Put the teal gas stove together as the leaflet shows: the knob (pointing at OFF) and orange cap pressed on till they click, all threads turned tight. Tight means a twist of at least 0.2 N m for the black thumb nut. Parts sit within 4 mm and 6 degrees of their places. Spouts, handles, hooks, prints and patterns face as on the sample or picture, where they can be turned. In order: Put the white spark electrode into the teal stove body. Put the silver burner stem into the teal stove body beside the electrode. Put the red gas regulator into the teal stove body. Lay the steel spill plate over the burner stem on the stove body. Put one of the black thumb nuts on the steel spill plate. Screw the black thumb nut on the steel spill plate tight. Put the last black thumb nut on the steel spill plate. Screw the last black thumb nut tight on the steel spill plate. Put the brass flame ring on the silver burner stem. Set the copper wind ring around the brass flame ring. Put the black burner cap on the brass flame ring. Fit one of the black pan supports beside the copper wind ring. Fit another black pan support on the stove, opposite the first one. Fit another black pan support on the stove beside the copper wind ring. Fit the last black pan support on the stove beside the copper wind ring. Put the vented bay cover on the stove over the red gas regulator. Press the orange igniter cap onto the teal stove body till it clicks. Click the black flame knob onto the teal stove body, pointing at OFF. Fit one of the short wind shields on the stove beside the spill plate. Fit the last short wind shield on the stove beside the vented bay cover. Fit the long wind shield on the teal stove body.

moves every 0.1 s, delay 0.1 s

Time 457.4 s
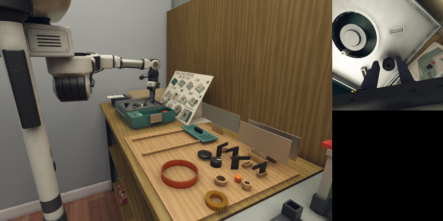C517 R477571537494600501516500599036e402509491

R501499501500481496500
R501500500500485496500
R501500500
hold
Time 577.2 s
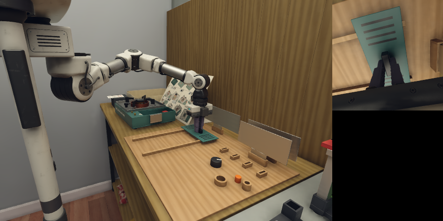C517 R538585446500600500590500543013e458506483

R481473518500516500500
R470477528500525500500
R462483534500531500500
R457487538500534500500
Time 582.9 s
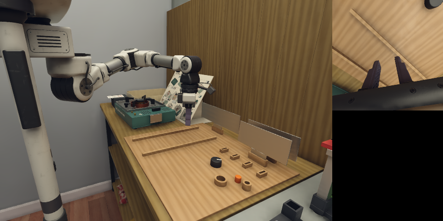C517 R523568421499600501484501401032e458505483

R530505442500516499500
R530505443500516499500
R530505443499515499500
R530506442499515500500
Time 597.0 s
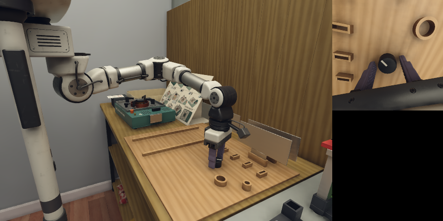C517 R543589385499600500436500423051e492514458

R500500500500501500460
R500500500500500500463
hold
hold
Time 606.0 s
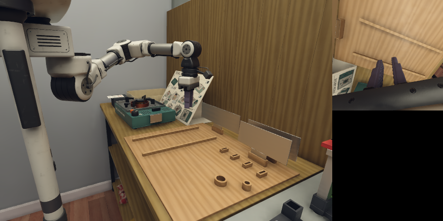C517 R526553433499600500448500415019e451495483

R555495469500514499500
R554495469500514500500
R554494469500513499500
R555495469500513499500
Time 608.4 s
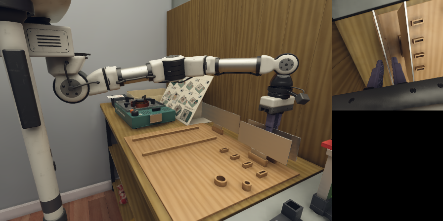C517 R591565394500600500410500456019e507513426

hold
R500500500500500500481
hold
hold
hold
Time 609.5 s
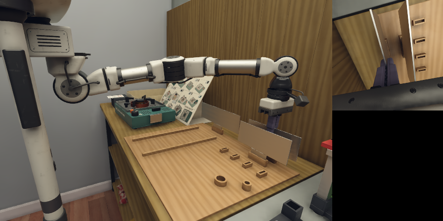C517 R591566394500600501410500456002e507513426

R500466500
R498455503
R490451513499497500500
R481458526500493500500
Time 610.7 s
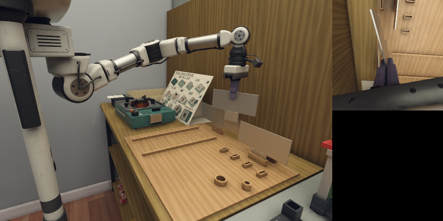C517 R565541430500600500429500430002e482497463

R462497551500487500500
R462497551500487501500
R462497552500486501500
R462497551500486500500
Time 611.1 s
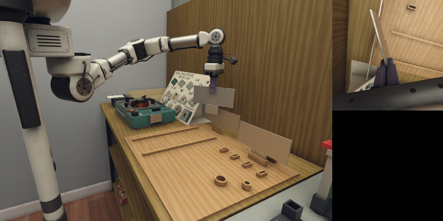C517 R550540451500600500443501418002e464495477

R461497550500486500500
R460497549500487500500
R458497548500487501500
R457497548500486500500
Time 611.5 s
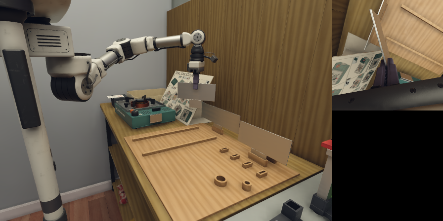C517 R534539471500600500460501408002e445494485

R456497547500486500500
R455497545500486500500
R454498543500487501500
R454497543500487501500
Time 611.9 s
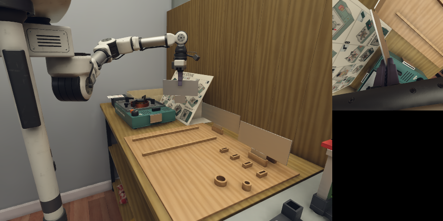C517 R516538490500600500479500402002e426493488

R453497543500486500500
R452497542500486500500
R451498541500486500500
R451498541500487501500
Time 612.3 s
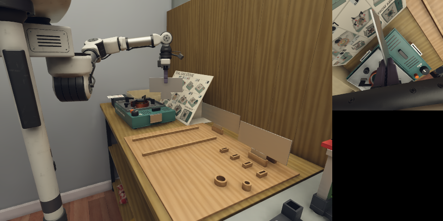C517 R497537508500600500498500400002e409494488

R451498541500487501500
R451497541500486501500
R452497541501486500500
R452498541501486500500
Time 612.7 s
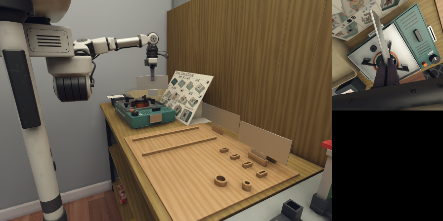C517 R477536524500600500517500402002e397494485

R451498541500487500500
R451498541500487501500
R452500540500487501500
R455504538501487500500
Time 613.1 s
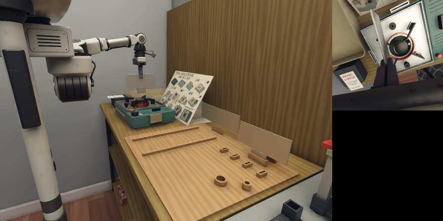C517 R457535541500600500536500407002e390495483

R466516528501490500500
R479527517501494501500
R492529508
R498523502500499500500
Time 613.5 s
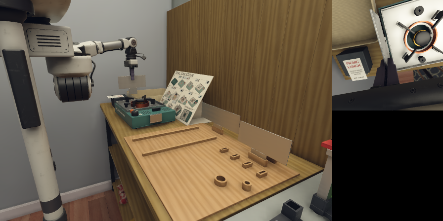C517 R443541553500600500549501413002e387499484

R500512500
hold
R501500500
hold
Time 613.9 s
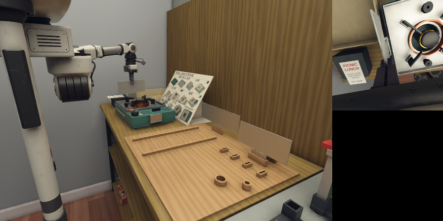C517 R442547554500600500550501413002e386502484

hold
hold
R500503499
R501507499500501500500
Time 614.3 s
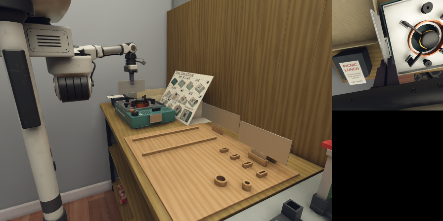C517 R442547554500600500550501413002e386502484

R501509500
R501508500
R501507500
R500507500
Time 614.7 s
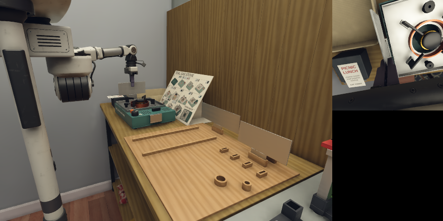C517 R443550554500600500549501413002e386503484

hold
hold
hold
R500505500
R500510500
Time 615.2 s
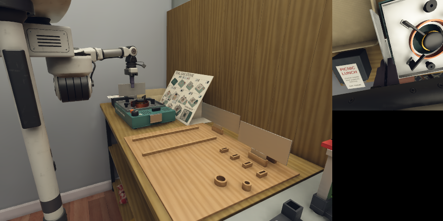C517 R443552554499600500549501413002e385504485

R500515500
R500515500
R501515499
R501513499500500500511
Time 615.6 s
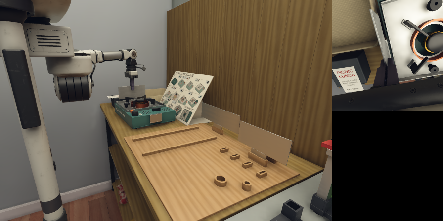C517 R443557554499600500549501413002e385507485

R500508500
hold
hold
hold
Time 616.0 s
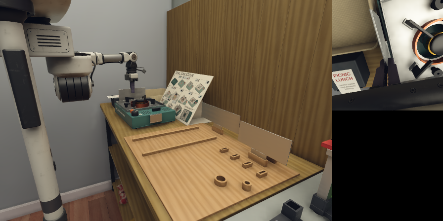C517 R443561554499600501549501413012e384508485

hold
hold
hold
R500492500
R500481500
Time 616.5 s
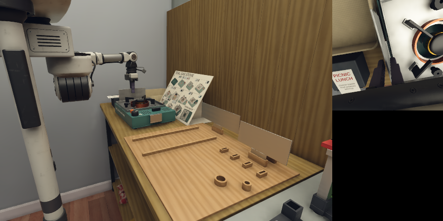C517 R443561554499600500549501413013e384508485

R501466499
R504457495500501500506
R516458482500505500500
R528469468500509500500
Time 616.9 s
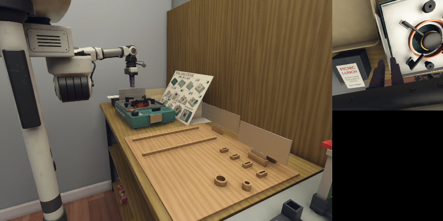C517 R443549553500600501549501413013e386502484

R537484457500513500500
R540495453500514500500
R542501451499514500500
R542501451499514500500
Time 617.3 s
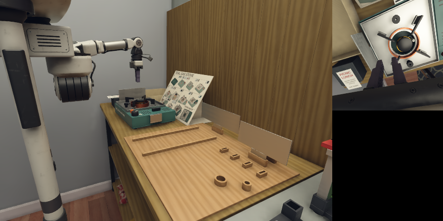C517 R456541537499600501534501406019e386497482

R542501451499514499500
R542501451499514499500
R542501451500514500500
R542502451500514500500
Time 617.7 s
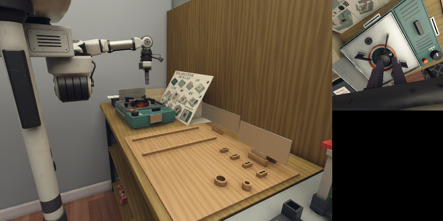C517 R473541517500600500515500401019e390496484

R541502451499514500500
R541501451499514499500
R542501452500514499500
R542501452500514500500
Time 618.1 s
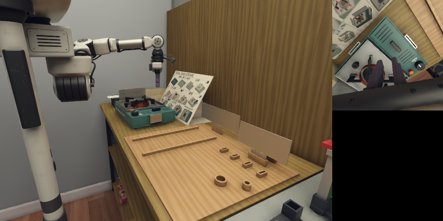C517 R490542497499600500495500400019e401494486

R541502451499514500500
R541502451499514500500
R541502451500514500500
R541501451500514500500
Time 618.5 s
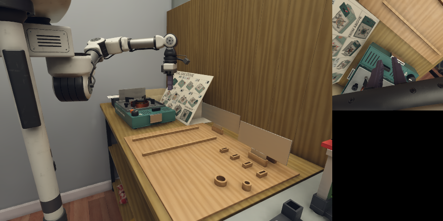C517 R507543477500600500475500403019e418493488

R541502451500514499500
R542502451499514499500
R542502452500514500500
R541502451500514500500
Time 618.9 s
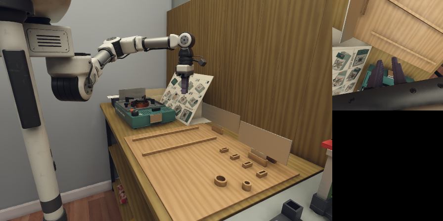C517 R524543457500600500457500410019e438492486

R541502451500514500500
R541502451499513499500
R541502452500514499500
R541502452500514499500
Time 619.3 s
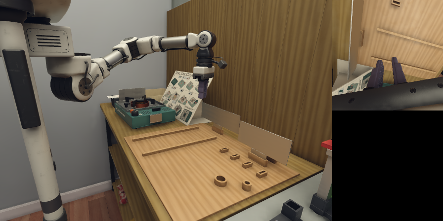C517 R541544437499600500440500420019e460493478

R541502451500514500500
R542502451500514500500
R541502452500514500500
R541502452500514499500
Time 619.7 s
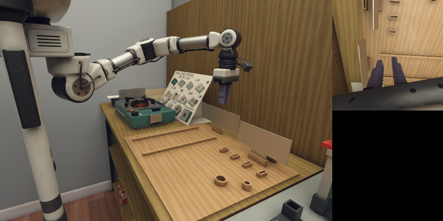C517 R557545418499600500425500434019e481495464

R541502452500514499500
R540504453500513499500
R534511460500511499500
R526520470500509499500
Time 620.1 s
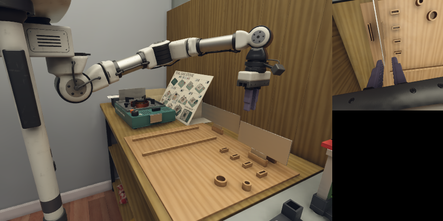C517 R574545398499600500414499450019e497499443

R515523484
R506521495500502500500
R501512500
hold
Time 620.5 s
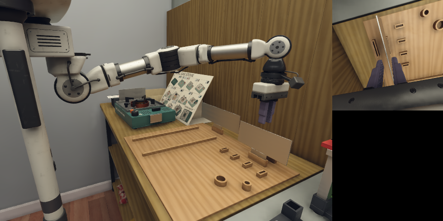C517 R581553389500600500410500457019e503505433

hold
hold
R500506501
R499513501
